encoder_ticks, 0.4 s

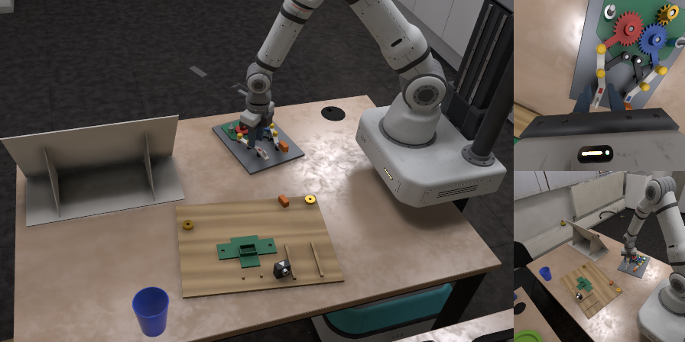R joints 23 37 122 -2 22 -147, 459 -173 66, -2 -1 -100, -81 -59 2, 30. Torso joints 486. Base. Camera 895 994 1076, -27 -69 -67, -95 30 6
2309,2472,3437,2022,2295,377,30,486,0,0,2048

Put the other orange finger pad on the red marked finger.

2161,2427,3515,2038,2258,616,30,486,0,0,2048
